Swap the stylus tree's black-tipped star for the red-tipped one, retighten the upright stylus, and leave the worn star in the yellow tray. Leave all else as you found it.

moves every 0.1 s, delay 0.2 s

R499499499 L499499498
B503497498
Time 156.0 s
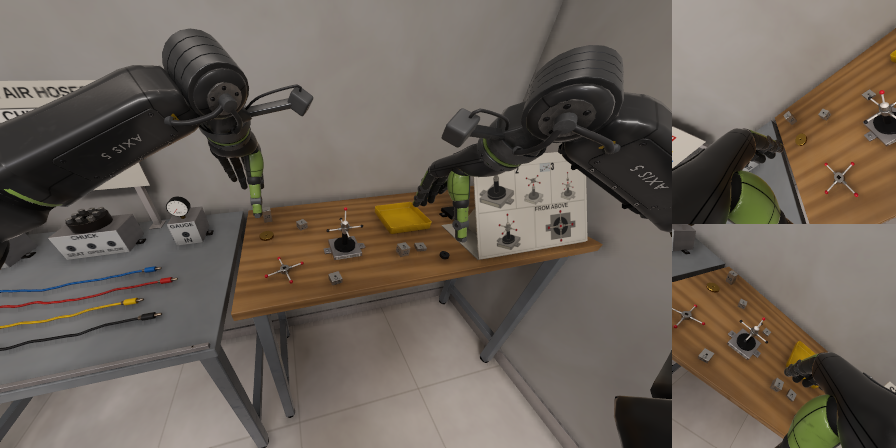C534 R546553340500600500474500596096t515488623i521606624m504606625r487607622l472604602e615542294 L463549353500600500526500403096t515512623i521394624m504394625r487393622l472396602e411529287

B510491494
B519482489
B528473483
B536465478
B542460475
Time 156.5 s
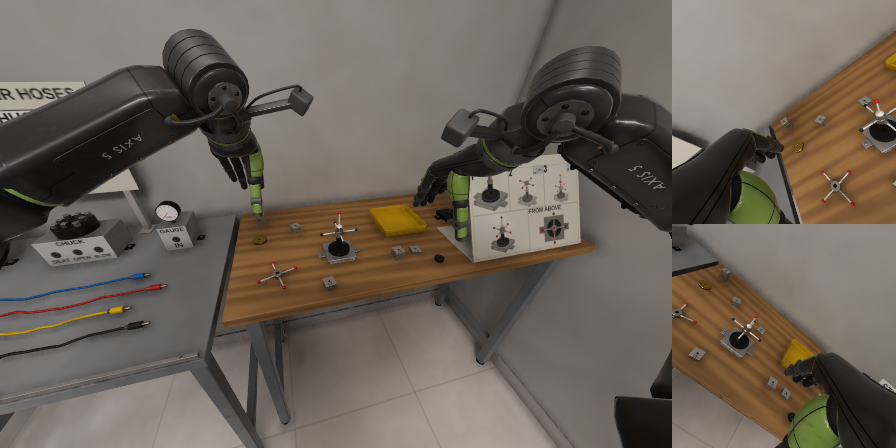C534 R546552340500600501473499596096t515488623i521606624m504606625r487607622l472604602e615542295 L463549353500600500526500403096t515512623i521394624m504394625r487393622l472396602e410529287

B544457474
R500499499 L500499500 B545456473
B543457474
B540461476
B535466479
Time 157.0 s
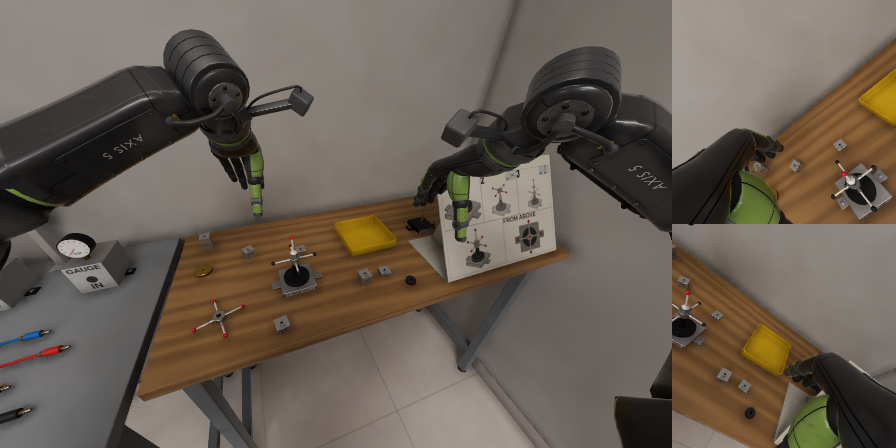C534 R546553340500600500473500596096t515488623i521606624m504606625r487607622l472604602e613542292 L463549353499600500526500403096t515512623i521394624m504394625r487393622l472396602e409529283

B528473483
B519482488
B509491494
hold
hold
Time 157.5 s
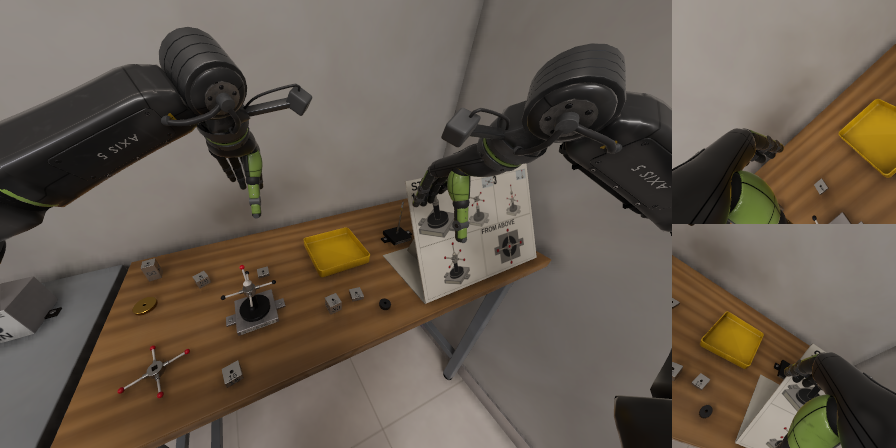C534 R545553338500600500473500596096t515488623i521606624m504606625r487607622l472604602e613542293 L463549352499600499526500403096t515512623i521394624m504394625r487393622l472396602e409529284

hold
hold
hold
hold
hold
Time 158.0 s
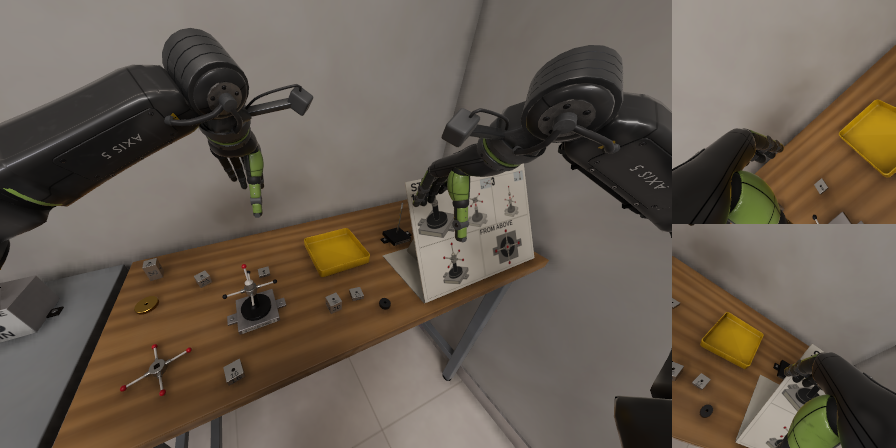C534 R546553340500600500473500596096t515488623i521606624m504606625r487607622l472604602e615542295 L463549353500600500526500403096t515512623i521394624m504394625r487393622l472396602e411529287

hold
R499498498 L499499498
Lr500504501
Li501500500m501500500r500524499l501512505
Li502500500m502500500r501558481l504543504
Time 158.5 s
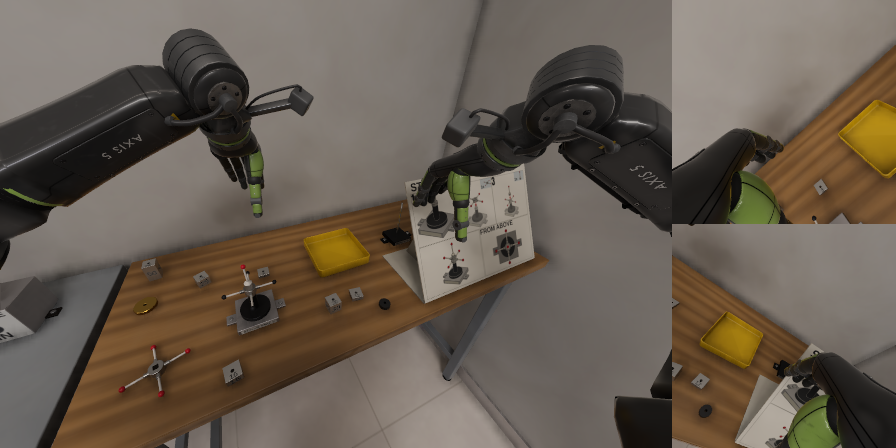C534 R546553340500600500473500596096t515488623i521606624m504606625r487607622l472604602e615542295 L463549353500600500526500403096t515512623i521394624m504394625r487393622l472396602e411529287

Li502500500r502560455l507563481
Lr503538450l506550456
Lr502511467l503523457
Lr501501489l500502476
Lr500500498l500499494
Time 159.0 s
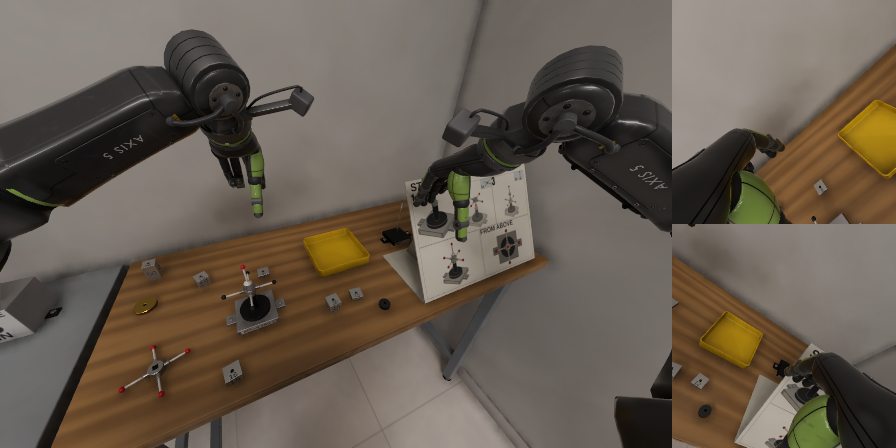C534 R546553340500600500474500596096t515488623i521606624m504606625r487607622l472604602e615542294 L463549353499600500526500403096t515512623i523394624m506394625r490460575l479462575e411529287

Lr500499496l500499496
Ri499500500m500490500r500497501
Ri497500500m500466493r500476499l501488505 Lr500500498l501500498
Ri495500500m501445471r501442481l504457504 Lr500500499
Ri495500500m502451457r502440455l507437481
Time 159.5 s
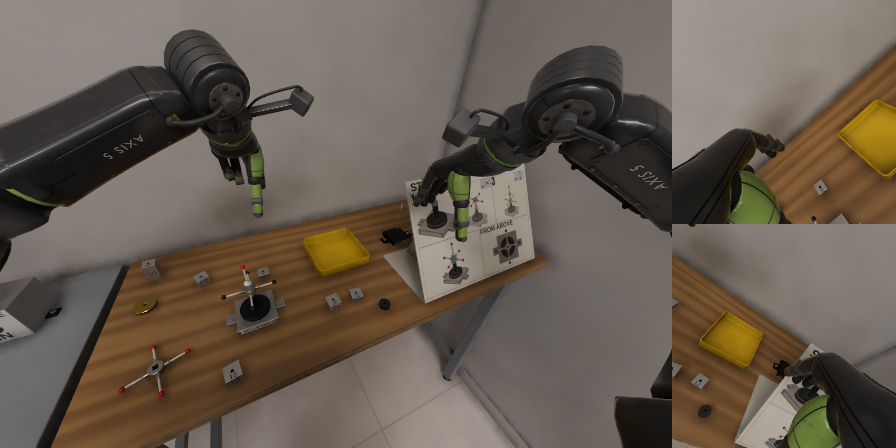C534 R546553340500600500473500596096t515488623i521606624m504600625r487605622l472604602e615542294 L463549353499600500526500403096t515512623i523394624m506394625r490460567l478461560e411529287

Rm502473461r503462450l506450456
Rm501492479l503477457
Rm501498493r501499489l500498476
Rm500500495r500500498l500501492
Rm500500496r500501496l500501496
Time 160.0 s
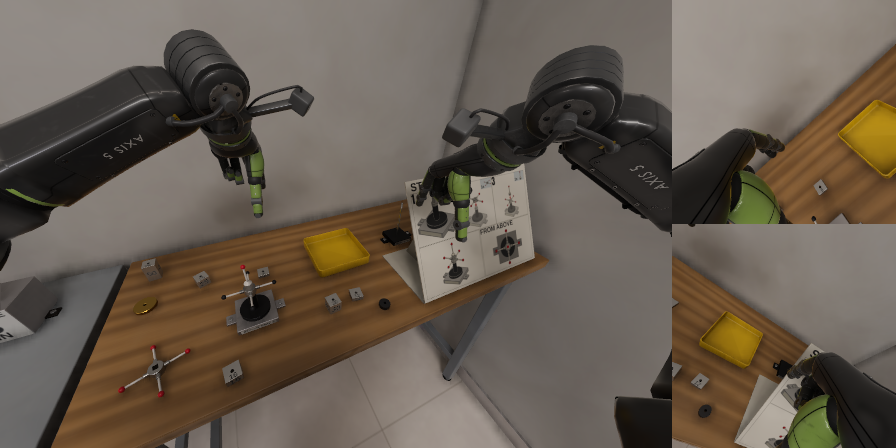C534 R546553340500600500474500596072t515488623i515605624m506544579r490540571l479538565e615542294 L463549353499600500526500403096t515512623i523394624m506394625r490460567l479461560e411529287

hold
hold
hold
L500500498500500499500
L502502497499501498500
L504504496497501496500
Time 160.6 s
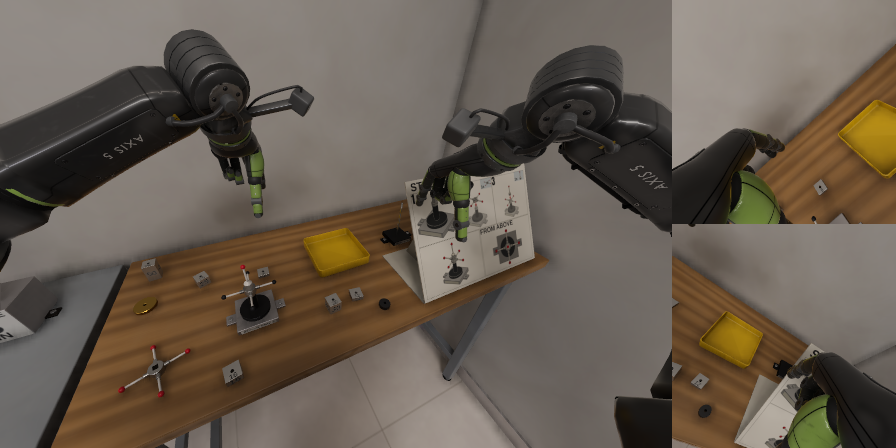C534 R546553340500600500473500596072t515488623i515605624m506544574r490541567l478539559e615542294 L463549353500600500526500403096t515512623i523394624m506394625r490460567l479461560e411529287

L507506496496501495500e500501500
L509508495496502493500e498500499
L511509493495502491500e498502500
L513511492493502489500e498505501
L515512490492501488500e498505501
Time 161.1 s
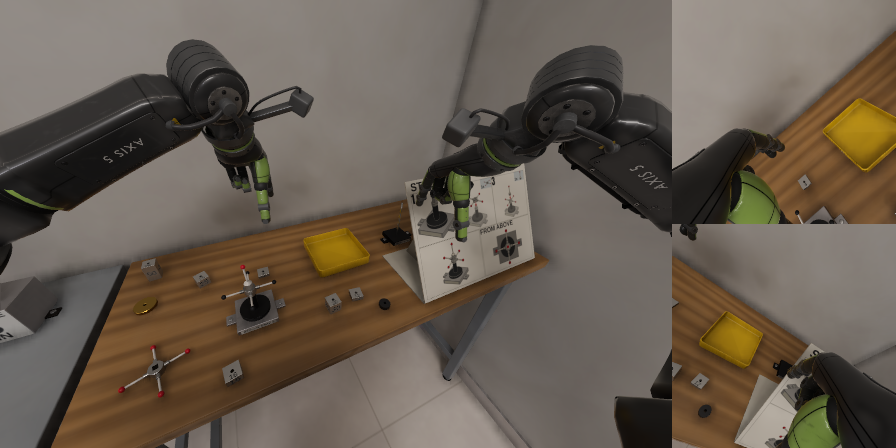C534 R546553340500600500473500596072t515488623i515605624m506544574r490541567l478539559e615542294 L467553351509599493523491403096t515512623i523394624m506394625r490460567l479461560e410530287

L518512489491501486500e497506500
L520511487490501484500e497508501
L521510485489501483500e496507500
L522508484487500482500e496506500
L523506483486499480500e495509500
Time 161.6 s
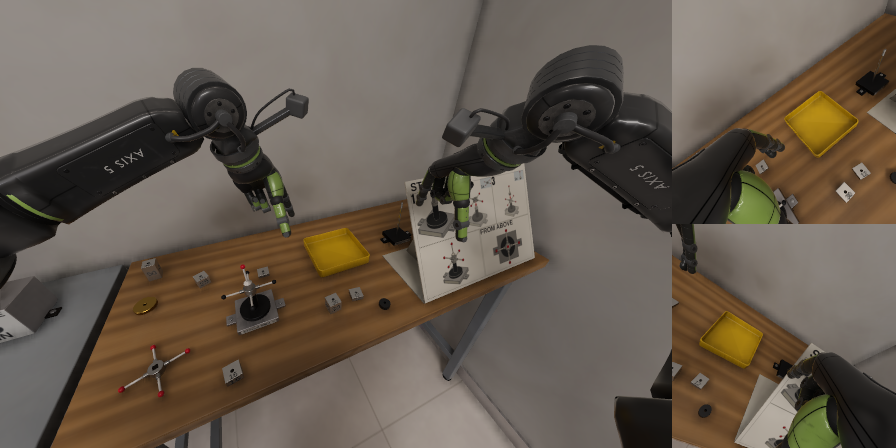C534 R546553340500600500473500596072t515488623i515605624m506544574r490541567l478539559e615542294 L478559345533591476516470406096t515512623i523394624m506394625r490460567l479461560e409533287

L524503482484498478500e495509500
L524500482482496477500e496508500
L524495483481495477500e496509500
L523491484479494476500e495512500
L521487486477492475500e494511499
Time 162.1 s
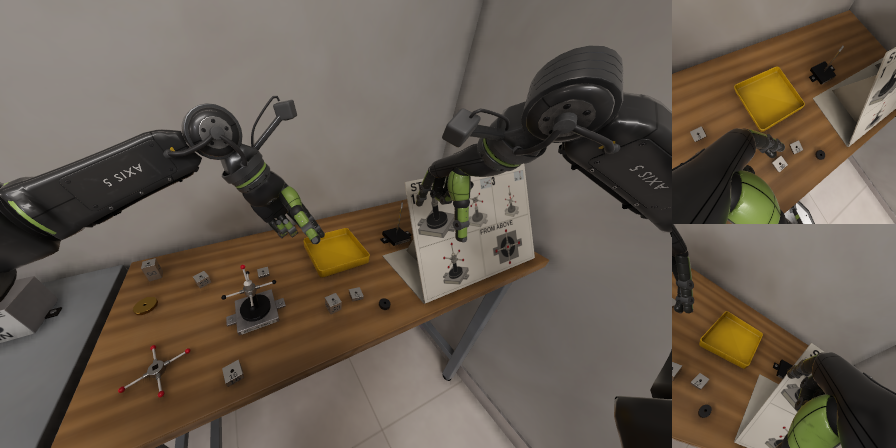C534 R546553340500600500474500596072t515488623i515605624m506544574r490541567l478539559e615542294 L493560335565561455502440420096t515512623i523394624m506394625r490460567l479461560e406537287

L518483490475491474500e493511498
L514479495473490474500e495511499
L510477501471488474500e494513498
L506477507469487474500e493515498
L501476513467486475500e494512498
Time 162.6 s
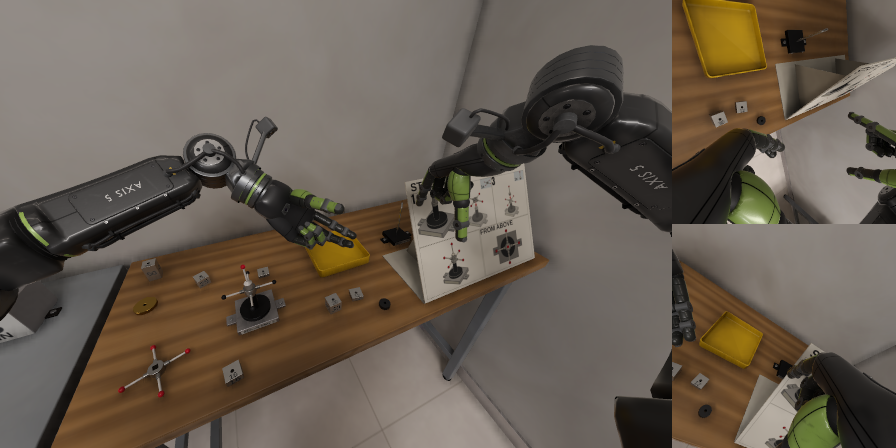C534 R546552340500600500474500596072t515488623i515605624m506544574r490541567l478539559e615542294 L504550330588502453477414454096t515512623i523394624m506394625r490460567l479461560e403542286

L496478520465485475500e494512497
L492478527465483475500e494510497
L491471534467480476500e495503497
L492465536472477480500e497492497
L492465533475476484500e499484497
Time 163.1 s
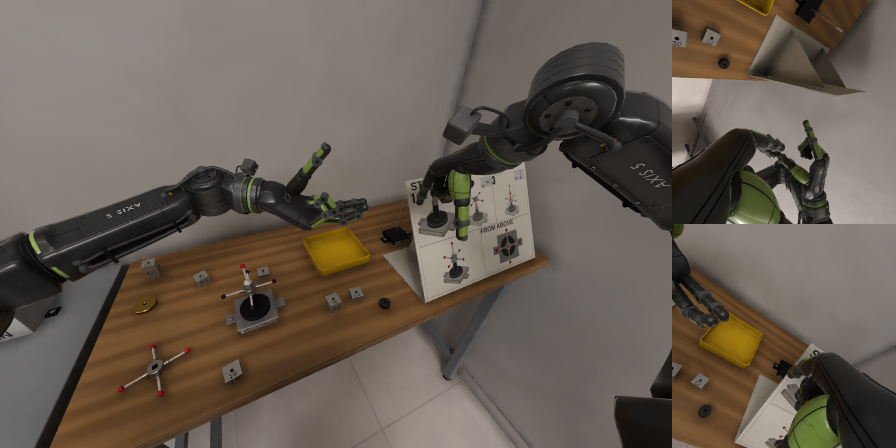C534 R546552340500600500473500596072t515488623i515605624m506544574r490541567l478539559e615542295 L504535343582443499443418498096t515512623i523394624m506394625r490460567l479461560e399549285

L489469530476476485500e499482496
L485476527476477486500
L482485525475477487500
L479492521475477488500
L476500517474477489500
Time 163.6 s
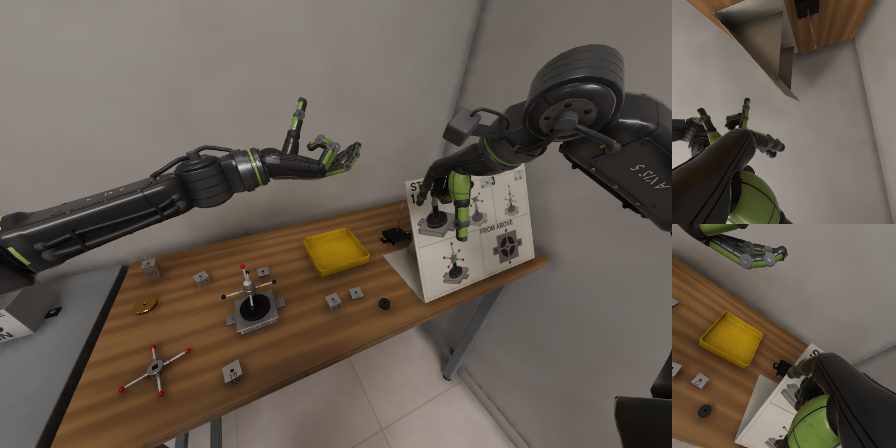C534 R546552340500600500473500596072t515488623i515605624m506544574r490541567l478539559e615542295 L497520364551438559421438503096t515512623i523394624m506394625r490460567l479461560e398541283

L474507512474477490500e500481494
R499499498 L473513506474476491500e500486495
L472517500474476492500
L470520495475476493500
L466519492476476493500e501488495
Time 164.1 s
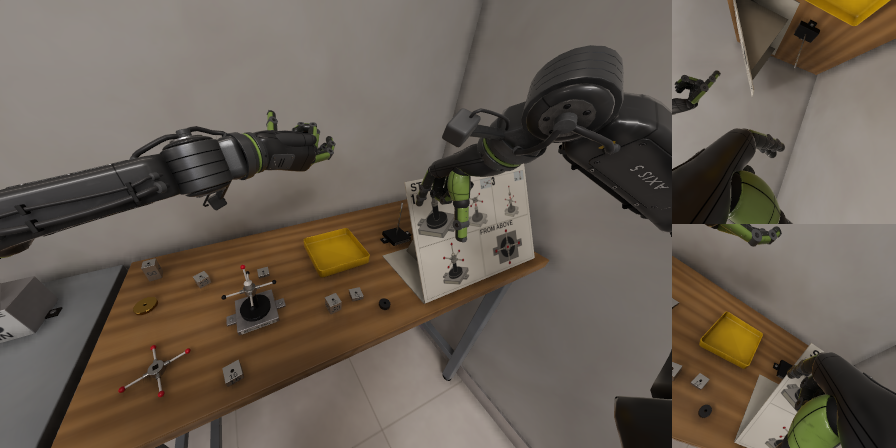C534 R546553340500600500473500596072t515488623i515605624m506544574r490541567l478539559e615542294 L484524373511467594412453494096t515512623i523394624m506394625r490460567l479461560e398532280

L462516491476477493500e500493497
L461516490474478492500e500497499
L465521488471481489500e500502501
L473529486470485486500e498508502
L481530484471489485500e498510503
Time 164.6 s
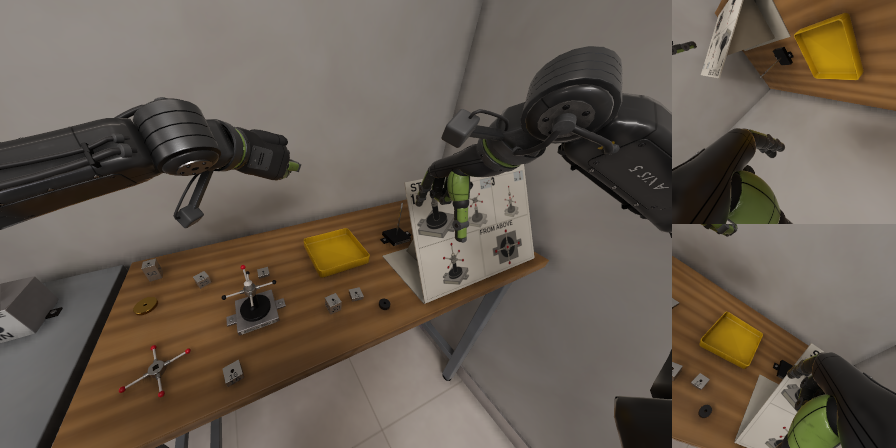C534 R546553340500600500473500596072t515488623i515605624m506544574r490541567l478539559e615542295 L462537369465520592413458476096t515512623i523394624m506394625r490460567l479461560e397527278

L487528481472491485500
L491524478472493485500
L495518476474495485500
L497514476476497486500
L499510476478498487500
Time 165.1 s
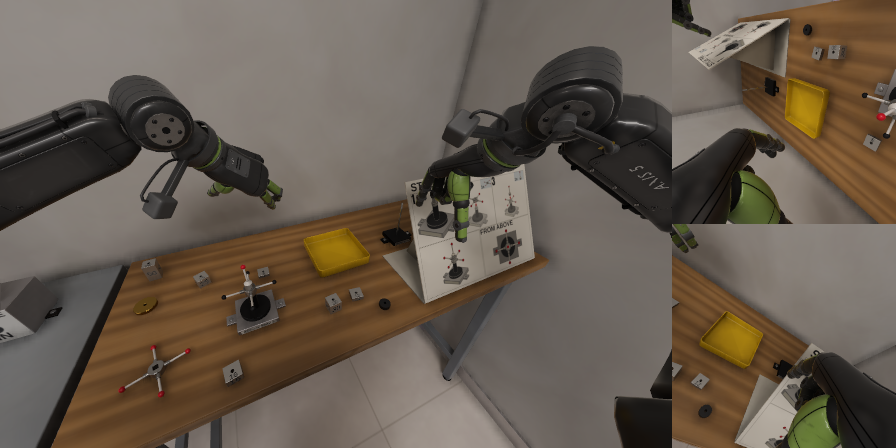C534 R546553340500600500473500596072t515488623i515605624m506544574r490541567l478539559e615542294 L453554358464572559407470480096t515512623i523394624m506394625r490460567l479461560e396532278

L500507476480499488500
L500504477481501489500
L500501479483501490500
L500499481485501491500
L500497483487502491500
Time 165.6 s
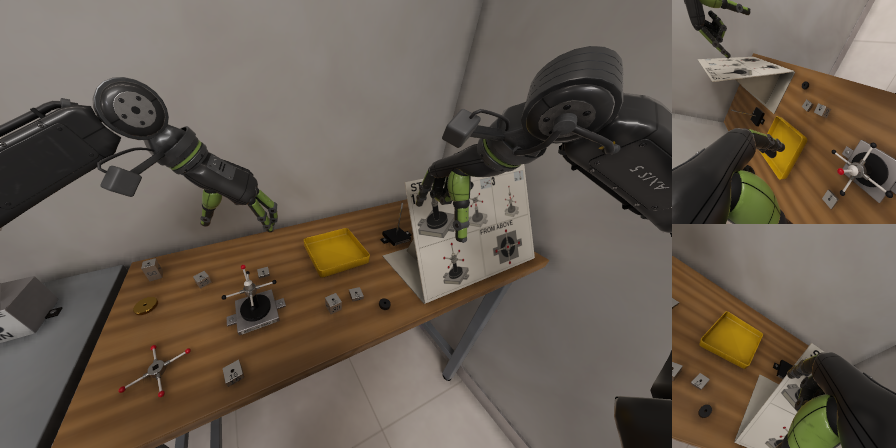C534 R546553340500600500473500596072t515488623i515605624m506544574r490541567l478539559e615542294 L454560345482595525402485487096t515512623i523394624m506394625r490460567l479461560e394537279

L500497485489502492500
L500496487491502494500
L500496489493502495500
L500497492495502496500
L499497494496501497500
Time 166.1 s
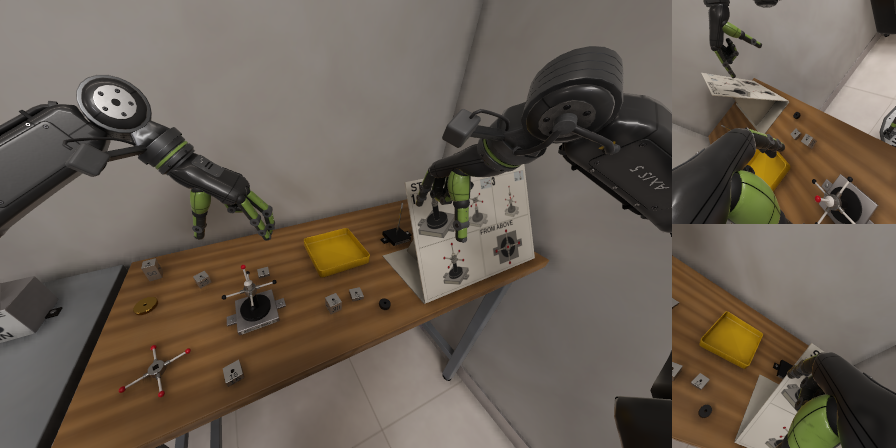C534 R546553340500600500473500596072t515488623i515605624m506544574r490541567l478539559e615542294 L455559337496600506400496492096t515512623i523394624m506394625r490460567l479461560e394540279

hold
hold
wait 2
L499499498
L499498497
hold
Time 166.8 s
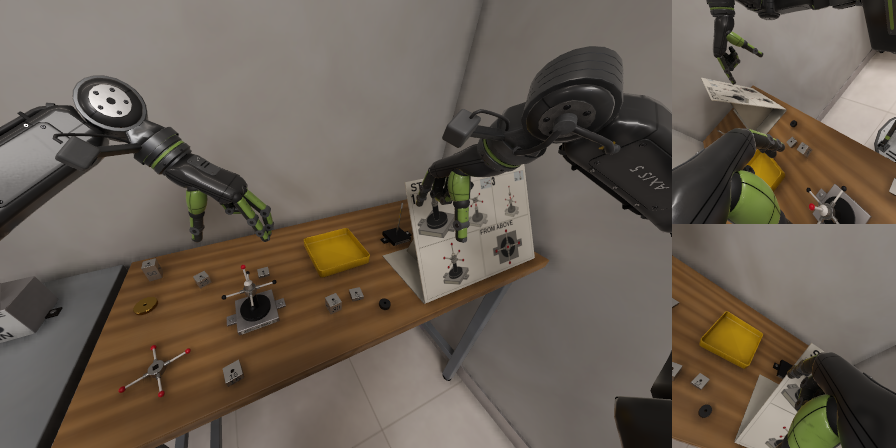C534 R546553340500600500473500596072t515488623i515605624m506544574r490541567l478539559e615542294 L455558334500600500400500494096t515512623i523394624m506394625r490460567l479461560e394541279

hold
L499499499
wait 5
L499506500t500490501i500514501m500511500
L498515501t500488501i500515501m500512500
L497523502t500487501i501513500m500512500e496510499
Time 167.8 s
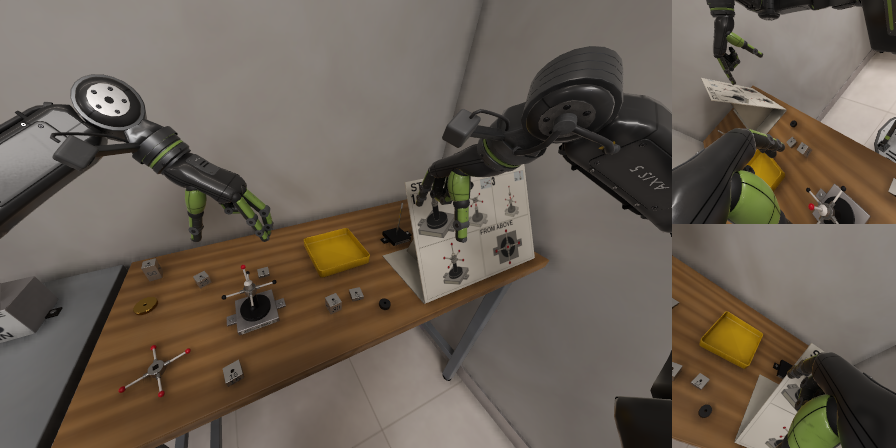C534 R546553340500600500473500596072t515488623i515605624m506544574r490541567l478539559e615542294 L455558334500600500400500494096t515512623i523395624m506394625r490460567l479461560e394541279

L497527503t500488500i501511500m500512500e495510497
L497528503t500487500i500512500m500512500e497513500
L497529503t500488500i500512500m500512500e497516500
L497529503t500489500i500512500m500512500
L498529503t500490500i500511500m500512500
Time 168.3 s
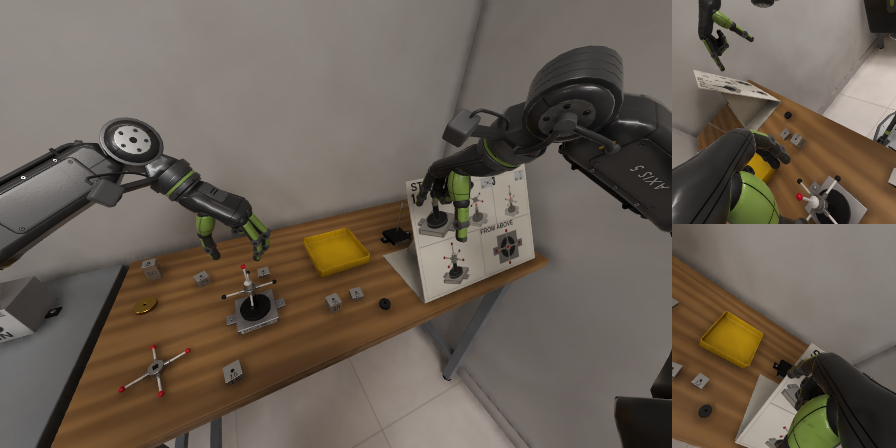C534 R546553340500600500473500596072t515488623i515605624m506544574r490541567l478539559e615542294 L454572336500600500400500494059t515491624i524419625m506415625r490460567l479461560e392547278

L498529501t500490500i500505500m500511500
L499526500t500492500i500504500m500505500
L499521499t500497500m500504500
L499515499t500501500i500501500m500501500
L499512498t500495499i499504499m500504499r500500499l500499499
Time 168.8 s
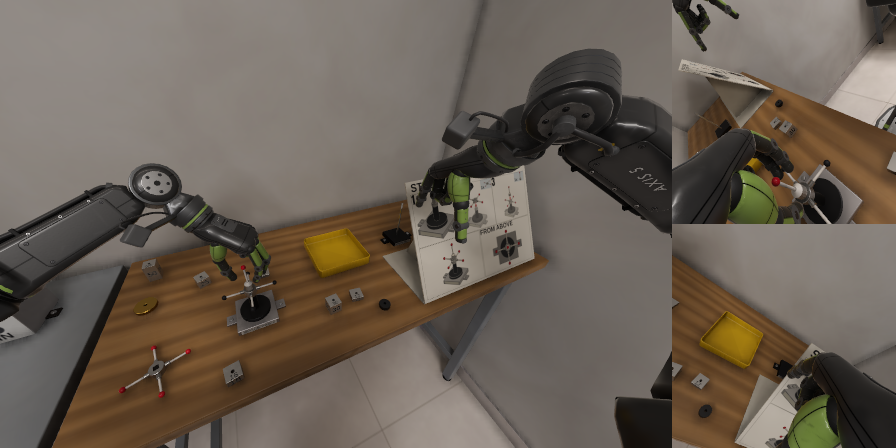C534 R546553340500600500473500596072t515488623i515605624m506544574r490541567l478539559e615542294 L453588338500600500400500494031t515477625i524430625m506430625r490460567l479461560e390556278

L500510499t500499500i500501500m501500500l500499500
L500505499t500494499i500503499m500503499r500500499l500500499
Lt500501500i500498500m500499500l500500501
hold
Li500498501
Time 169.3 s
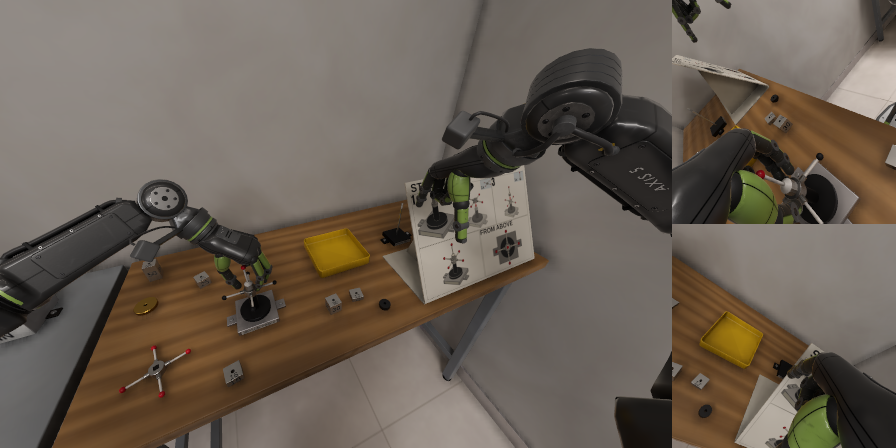C534 R546553340500600500473500596072t515488623i515605624m506544574r490541567l478539559e615542294 L453594338500600500400500494025t515473624i524434625m506433625r490460566l479461559e390559277

Lt500501500
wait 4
Lt500493500i500509499m500508500
Lt500489500i500511499m500511500
Li500506500m500507500
Lt500497500i500504500m500504500
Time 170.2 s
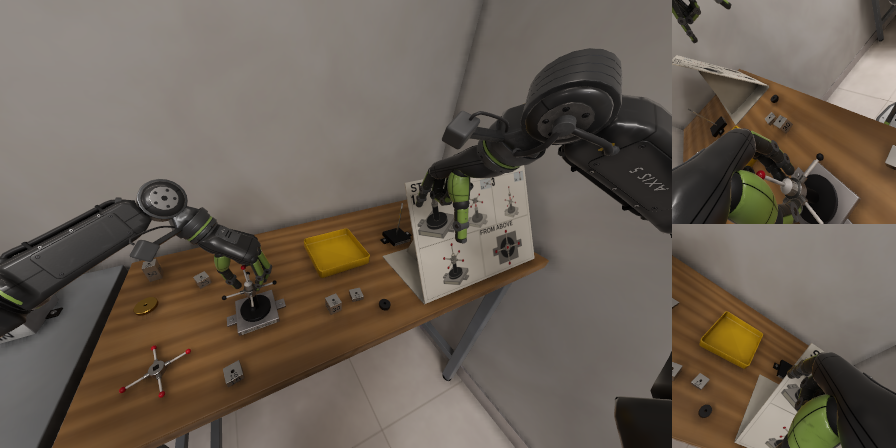C534 R546553340500600500473500596072t515488623i515605624m506544574r490541567l478539559e615542294 L453593338500600500400500494021t515472624i524436625m506436625r490460566l479461560e390559277

Li500501500m500501500
Lt501489496i499506498m500506497r500500499l500500498
Lt502478492i498510496m500511495r500500497
Lt503474489i498513495m499513493l501500497
Lr500500497
Li497513495m499514494r500500497l501499497
Lr500500497
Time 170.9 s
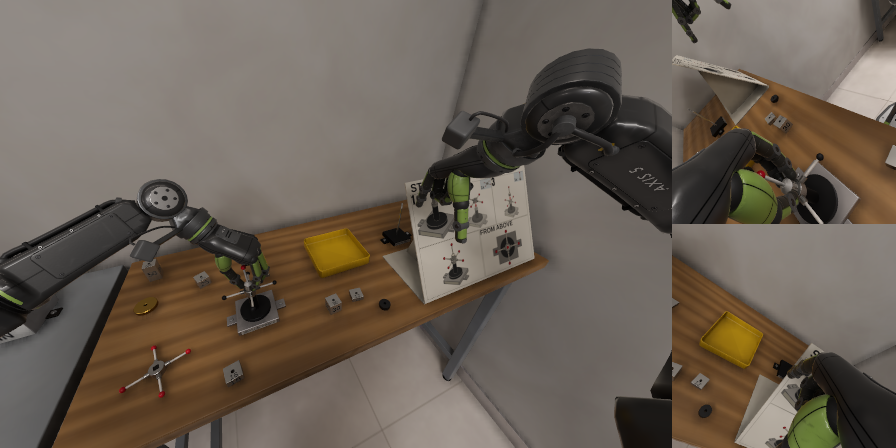C534 R546553340500600500473500596072t515488623i515605624m506544574r490541567l478539559e615542294 L453593338500600500400500494009t515465624i524441625m506441625r490460563l479461558e390559277

Lm500513494r500500497l500500498
Lt502477491i498512496r500500497l500500498
Lt502479492i498511496m500511495l500500498
Lt502480492i498510496r500499498l500499498
Ll500499498
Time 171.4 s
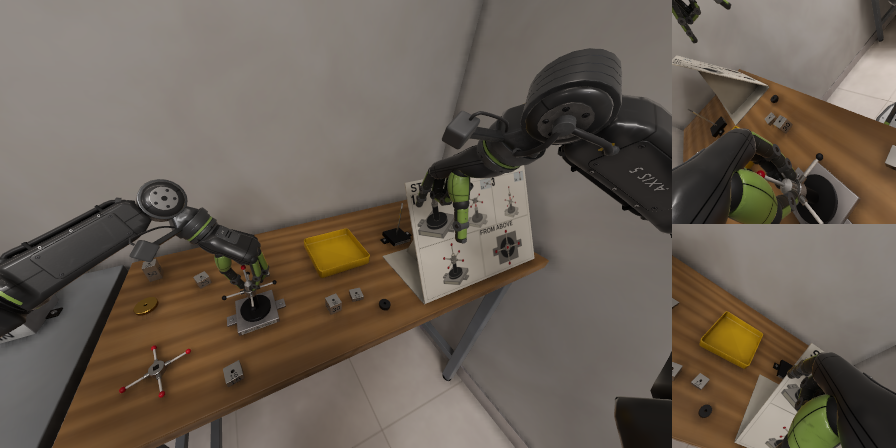C534 R546553340500600500473500596072t515488623i515605624m506544574r490541567l478539559e615542294 L453593337500600500400500494008t515465624i524442625m506442625r491460559l479460554e390559277

Lr499499499
L500499498500498500500t501481493m500510495r499499499l500499499
L500499498500485500500t501482493e490494490
L500499498500470500500i498509497r500499499
L499499498500461500500i498508497m499509496r500498499
L499499498500458500500
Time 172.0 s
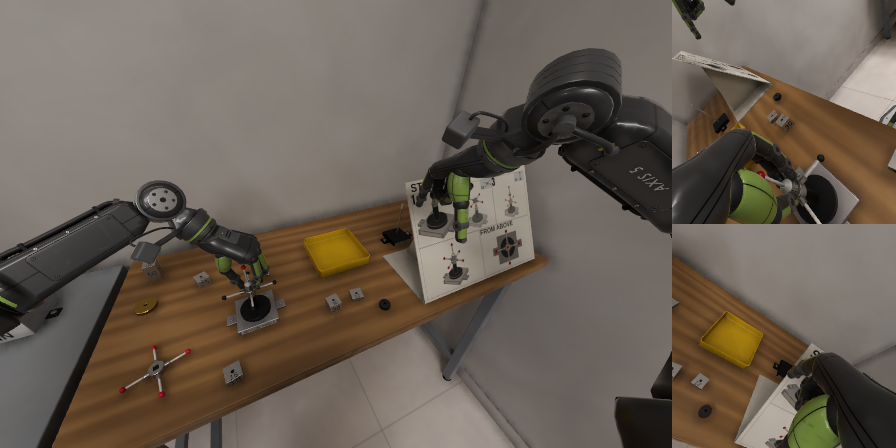C534 R546553340500600500474500596072t515488623i515605624m506544574r490541567l478539559e615542294 L454593337500600500401500485009t515466624i524442625m506442625r490459557l478458551e388558275

L499499499500456500500t503481493i498509497m499511495
L500499499500456500500t503480493
L500499499500456500500
L500500499500454500500i498510496
L500500499500452500500
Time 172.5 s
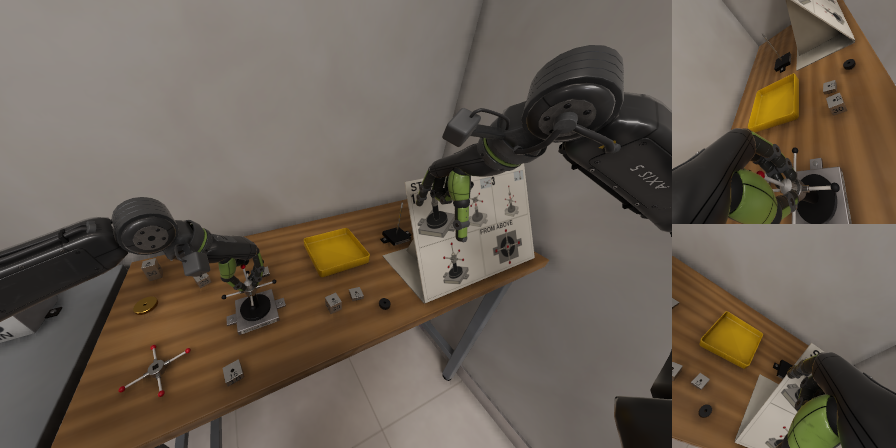C534 R546553340500600500473500596072t515488623i515605624m506544574r490541567l478539559e615542295 L454593337500600500440500420008t515465623i524442625m505441625r490457556l478458551e382552268

L500500499500449500500
L500500499500447500500t502482493
L500499499500445500500
L500500499499445500500e541484531
L500500499499445500500e545466525
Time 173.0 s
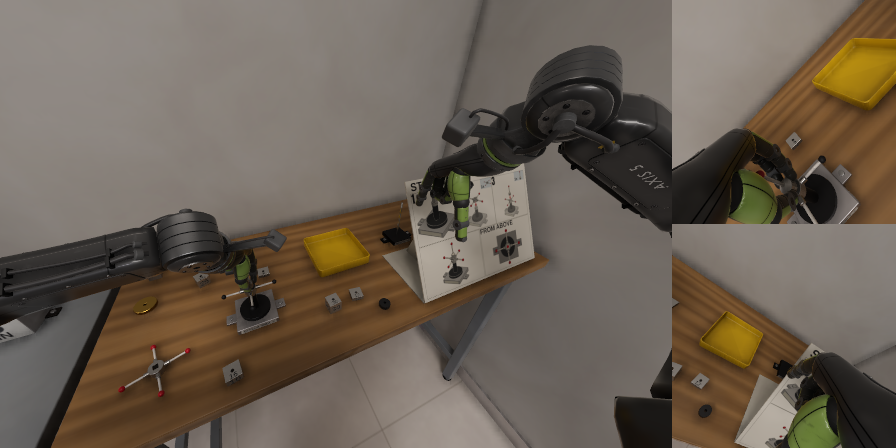C534 R546553340500600500473500596072t515488623i515605624m506544574r490541567l478539559e615542295 L454593337500600500526500403008t515465624i524442625m505441625r490457556l478458551e391547278

L500499498499445500500e549457519
L500499498500444501500e551461514
L500499498500445501500e551467510
L499499498500445500500e547478508
L499499499500445499500e538493508
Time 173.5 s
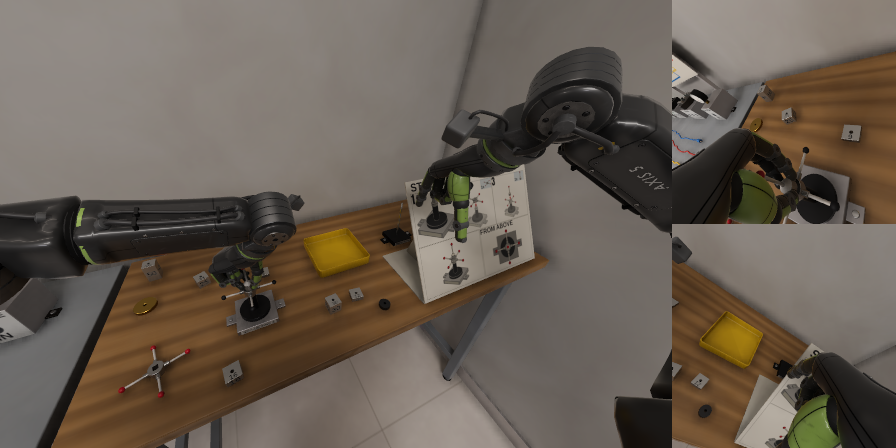C534 R546553340500600500474500596072t515488623i515605624m506544574r490541567l478539559e615542294 L454593337500600500596500473008t515465624i524442625m505442625r490457556l478458551e415531290

L500498499500451499500e526505508
L500499498500461499500
L500499498500470500500t500488496i498507498m500507497e514505504
L500499498500482500500t500497499i500502499m500502499e514496500
L501498498501492500500t500501500i500498500m500498500
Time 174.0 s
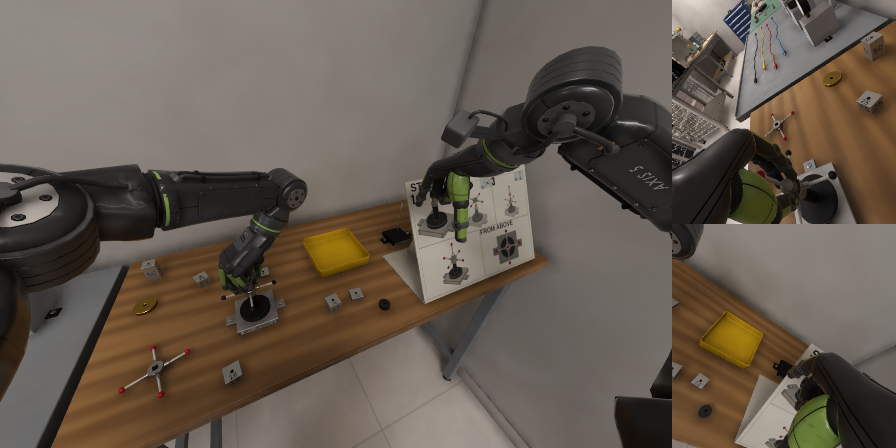C534 R545553339500600500473500596072t515488623i515605624m506544574r490541567l478539559e615542294 L454593338500600500579500561008t516465624i524442625m505442625r490457556l478458551e432528293

Lt500503500i500496500m500496500
L500499498500505499500t500504500i500496500m500496500
L499500498500520499500e491502500
R499499499 L499499499500535500500
L499499499500546500500m500498500r500502503l500502502
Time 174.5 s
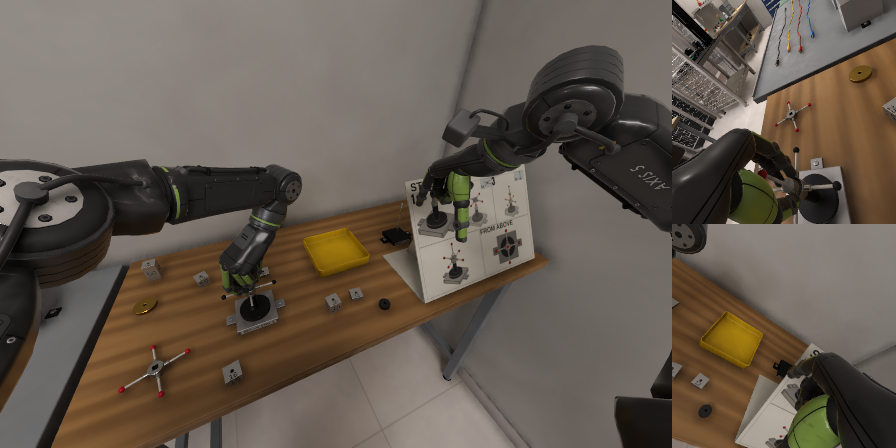C534 R546553339500600500473500596072t515488623i515605624m506544574r490541567l478539559e615542294 L454593337500600500569500572015t516468624i524437625m505438625r490457556l478458551e435526293

L499499498500553500500t500501500i499499500m501498500r500503504l501502503
L499499498501555500500t499501500r500502507l501502505
L499499498501555500500l500500504
L499499498500555500500i500499500r500501503l500500502
L499499498500555500500r500500502l500500502e462493479
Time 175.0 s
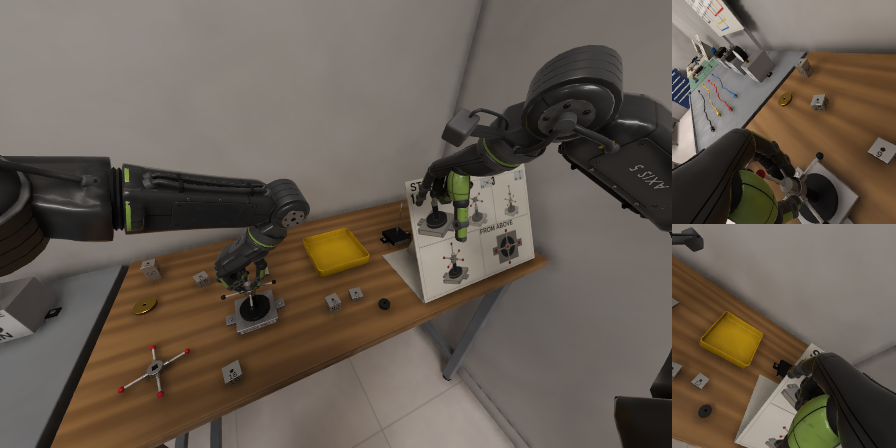C534 R546553340500600500473500596072t515488623i515605624m506544574r490541567l478539559e615542295 L454593337500600500600500495020t516471624i524436625m506435625r490460560l479460554e424520288

L499498499500555500500r500500502
L499499498500555500500r500500502l500500502e456505474
L498500498500555499500r500500502
L498499499500553499500l500500501e459515473
L498499499501547499500
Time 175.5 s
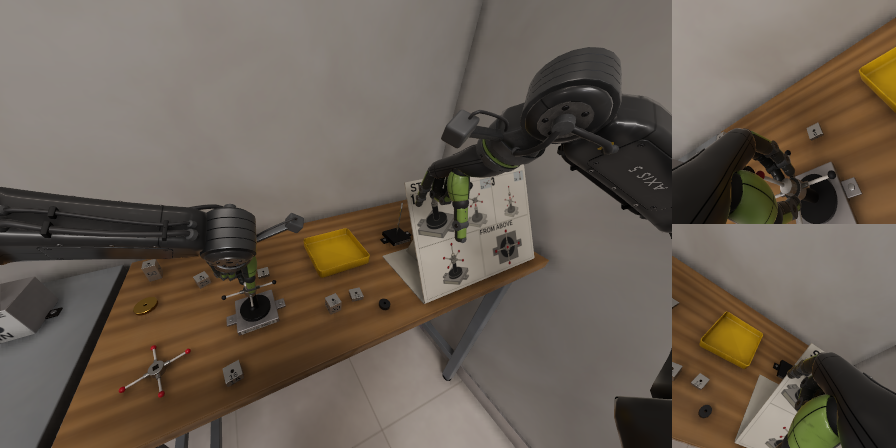C534 R546553340500600500473500596072t515488623i515605624m506544574r490541567l478539559e615542295 L454593337500600499546500411021t515471624i524435625m506435625r490460565l478461558e403518277

L498500499501542499500
L498500500500538500500l501500501
L498499500500536500500
L499499500500535499500e488527499
L499499500500535499500e490538505
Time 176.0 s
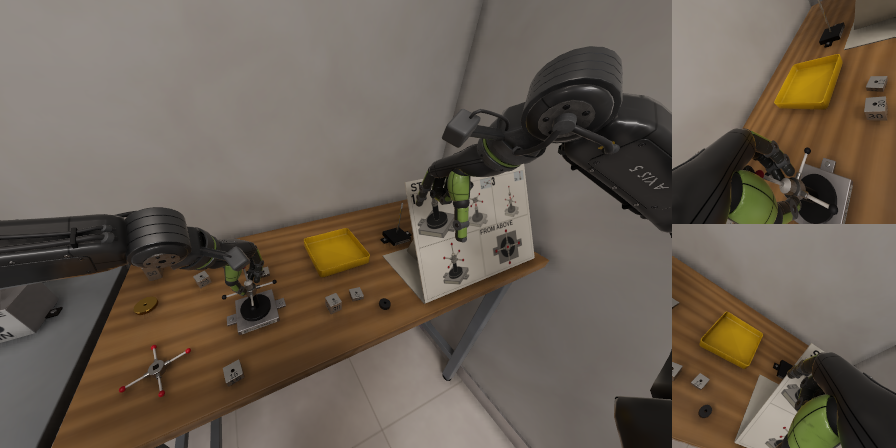C534 R546553340500600500473500596072t515488623i515605624m506544574r490541567l478539559e615542295 L454593337499600500462500407021t515471624i524435625m506435625r490460566l478461559e387527266

L498500500500539500500e494549511
L498500499500542500500m500501500e503551518
L499500499500542500500t500497500i500504500m500505500
L500500499500540500500
L500499499501529500500t500497500i500504500m500505500
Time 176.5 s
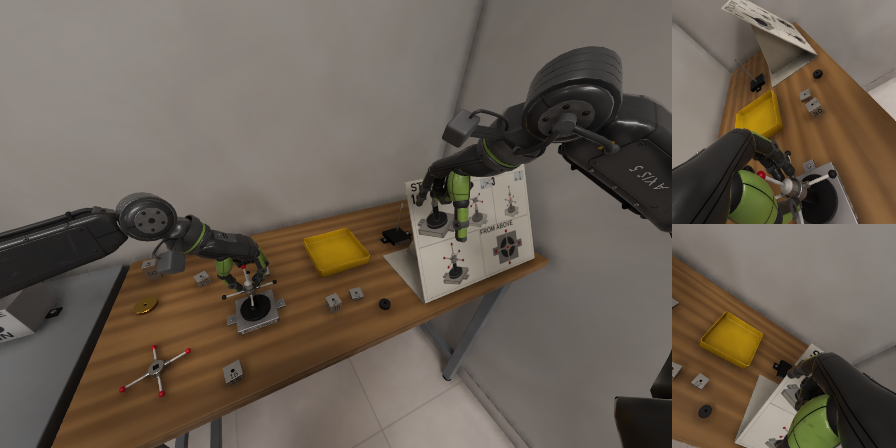C534 R546553340500600500473500596072t515488623i515605624m506544574r490541567l478539559e615542295 L453593337500600500411500453021t515471624i524435625m506435625r490460566l479461560e384547270

L500499499500514500500t500497500i500504500m501500500
Li500504500m500499500
Li500501499m500503499
Lt501491497i499503498m499507497r500500497l500500497
L499499499501496500500t501489496i499504498
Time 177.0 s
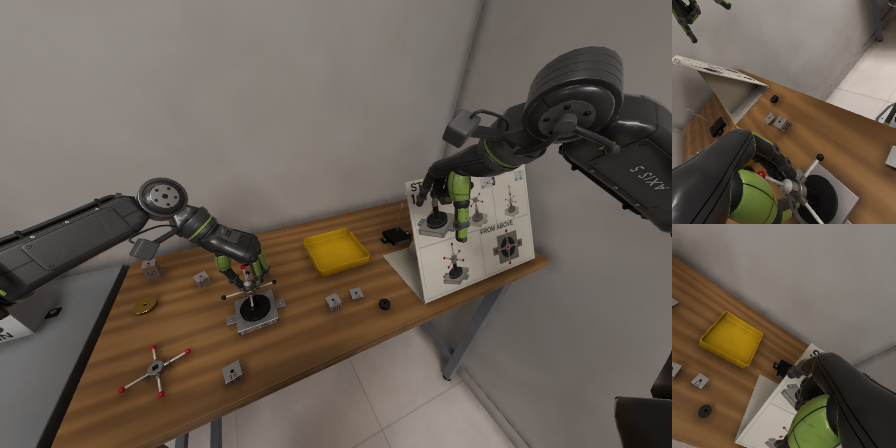C534 R546553340500600500474500596072t515488623i515605624m506544574r490541567l478539559e615542294 L453593337500600499400500494013t515468624i524440625m506439625r490460566l479461560e389553277

L499499499501482500500t502487495i499506498m500507497r500500497
L499499498500468500500t502485495i499507498m500508497r500500497l501500498
L500499498500461500500t502484495i498508498m500508497r500500497l501499498e485485481
L500498498500459500500t502483494i498508497m500509496r500500497l501499498
L500498498500458500500t502479492i498510496m499511495r500500497l500500498e493476486
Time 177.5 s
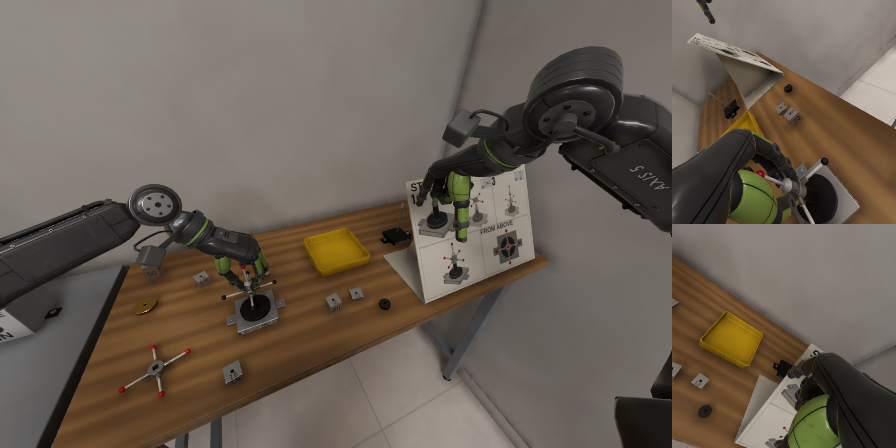C534 R546553340500600500473500596072t515488623i515605624m506544574r490541567l478539559e615542294 L453593337500600500405500469010t515466623i524441624m506441625r490460563l479461557e385552272

L500499498501459500500t503477491i498512496m499513494l500500498
L500499499501460500500t503477490i498511496r500499497l500500498e504479499
L500499499500459500500l500499498e510478506
L500499499500457500500
L500499499500454500500
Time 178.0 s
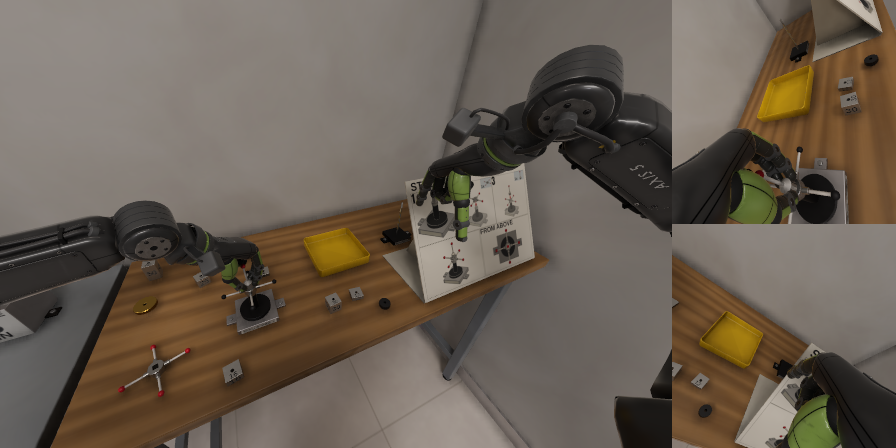C534 R546552340500600500473500596072t515488623i515605624m506544574r490541567l478539559e615542295 L454593337500600500452500412008t515465623i524442625m505441625r490460559l479460553e383540267

L500499499500450499500t502478491r499499499l500499499e529484525
L500499499500447500500
L499499499500445500500t502479492
L499499499500444500500r500498499e544494530
L499499499499445500500e546492526
